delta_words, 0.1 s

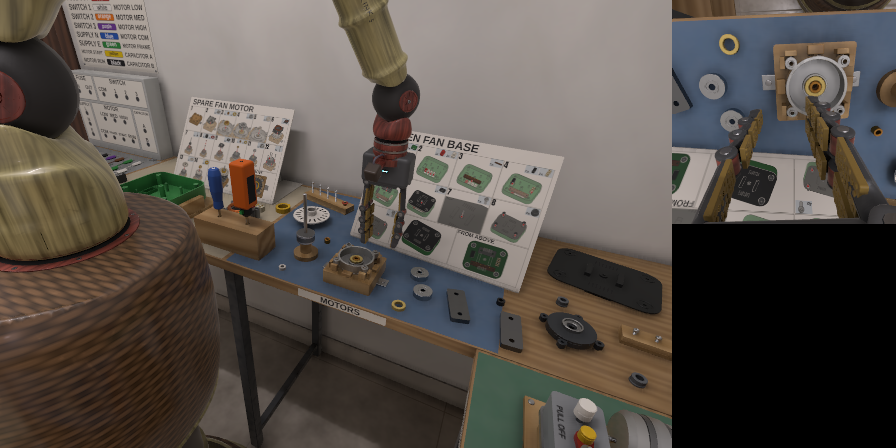R 106 376 642, 0 100 1, -90 -1 43, 49. Base. Camera 484, 1 48 88, 100 -3 0

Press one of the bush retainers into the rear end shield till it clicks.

R right 53 down 4 near 1 tipaway 0 open 6
